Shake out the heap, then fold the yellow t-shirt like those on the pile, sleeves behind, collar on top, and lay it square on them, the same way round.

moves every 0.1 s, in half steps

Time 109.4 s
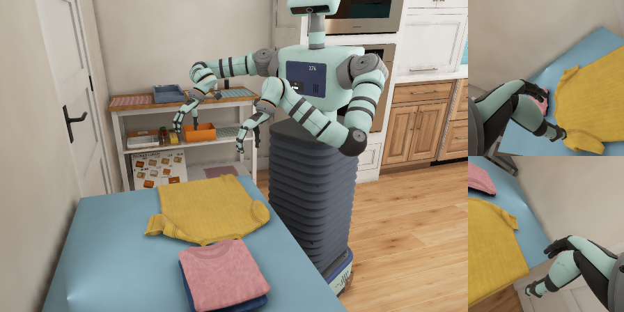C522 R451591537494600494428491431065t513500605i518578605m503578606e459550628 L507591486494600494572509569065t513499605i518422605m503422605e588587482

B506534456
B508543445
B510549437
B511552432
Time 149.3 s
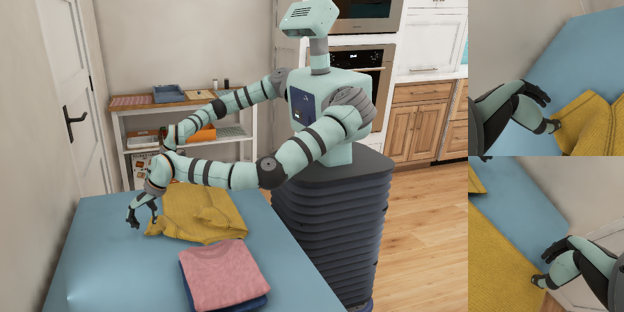C522 R424639516507600503405507471034t512516604i518563605m503563605e479585588 L429637450508600501598492517036t512485604i518436605m503437605e521589437

hold
hold
hold
R501498501
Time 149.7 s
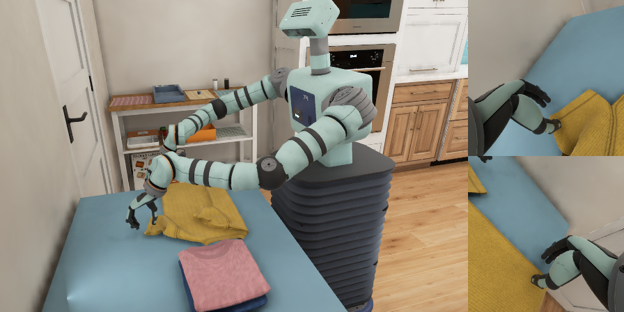C522 R424639516507600502405507471034t512516604i518563605m503563605e479585588 L429637450507600501598493518036t512485604i518436605m503437605e521590436

R503502500 L503504500
R503510500 L504514501
R501514501 L504522501
R501516501 L501524501
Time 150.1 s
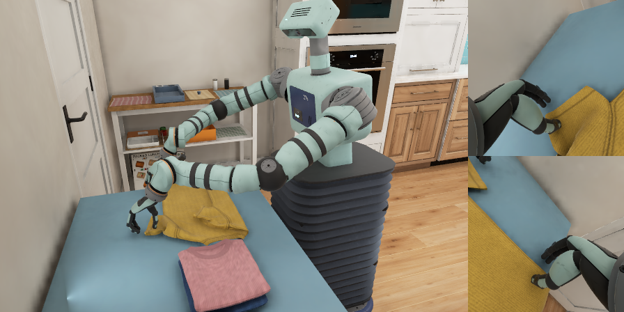C522 R424642516507600502405507471034t512516604i518563605m503563605e479586588 L429641450507600501598493518036t512485604i518436605m503437605e521591437

R503512500 L501518501
hold
hold
hold
R504502501t500503500i500497500m500497500 Lt500497500i500502500m500503500
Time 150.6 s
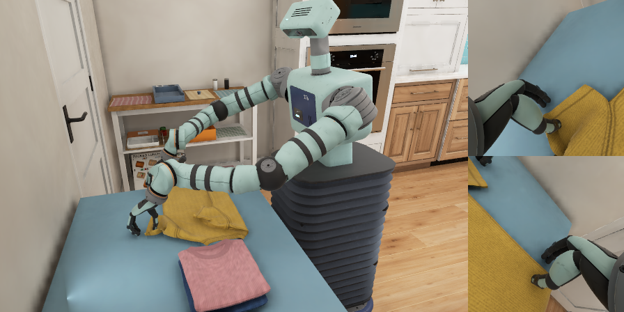C522 R424643516506600502405507471034t512516604i517563605m503562605e479587588 L429643450507600501598493518036t512485604i518437605m503437605e521591438

R507502501t500506500i500495500m500495500 Lt500495500i500504500m500505500
R508502503m500495500 Li500504500
R508502503t500505500i500495500m500495500 Lt500496500i500504500m500505500
R508502503t500504500i500495500m500495500 Lt500496500i500504500m500505500
